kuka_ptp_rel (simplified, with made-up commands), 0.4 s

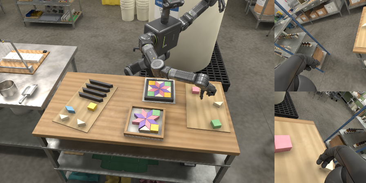R joints 90 31 -70 46 109 -85 -66, 623 -216 102, 0 0 -100, 15 99 0, 47, tips 14 16 124, 24 78 126, 6 78 125, -10 41 66, -22 39 59. L joints 163 62 -86 107 115 -115 51, 267 290 451, 0 0 -100, -100 0 0, 96, tips 15 12 123, 21 -106 124, 4 -106 125, -13 -107 122, -28 -104 102. Torso joints 241. Base. Camera 1071 -1229 1100, -54 48 -69, 67 74 -1

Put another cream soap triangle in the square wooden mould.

R: PTP_REL {A1 0.06, A2 -0.51, A3 -0.10, A4 -0.55, A5 -0.15, A6 -0.02, A7 -0.01}
R: GRIP(47.6)
L: PTP_REL {A1 -0.33, A2 0.42, A3 -0.17, A4 -0.14, A5 -0.39, A6 0.13, A7 -0.60}
SET_base({forward 18.7, left 16.7, turn_left -0.02})
